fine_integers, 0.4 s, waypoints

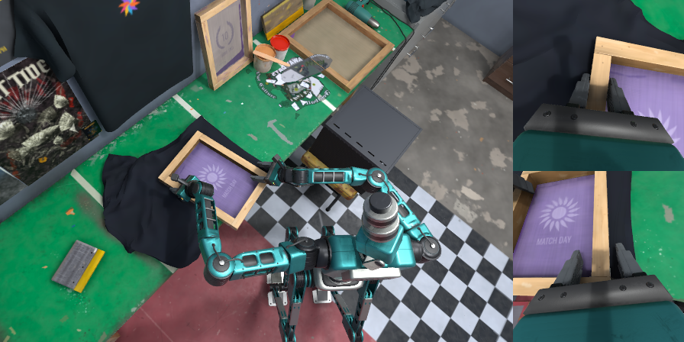R 425 345 42, 36 70 -62, 89 -46 -1, 62. L 362 680 30, 37 52 -77, 82 -58 0, 34. Camera -128 555 1319, 39 -15 -91, -5 -99 14
42499,34515,4171,-21199,-12797,-10253,6159,36183,67970,3033,-23906,-12363,-8734,3419

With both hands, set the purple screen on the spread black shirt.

41903,33063,10171,-21178,-12847,-10342,6159,36387,68574,3033,-23878,-12367,-8698,0
